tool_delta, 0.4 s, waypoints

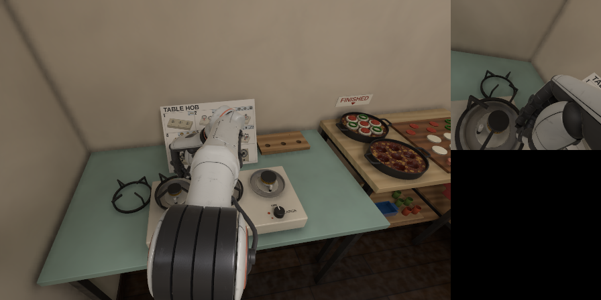R -149 600 542, -12 99 -7, -83 -6 55, 0, tips 22 56 176, 32 77 178, 8 76 177, -15 61 79, -31 60 72. Base. Camera 762, 0 67 74, 100 0 0

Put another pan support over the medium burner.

R499506507500501499500t504534485i496480491m499485492r500500500l501500500 B500500500
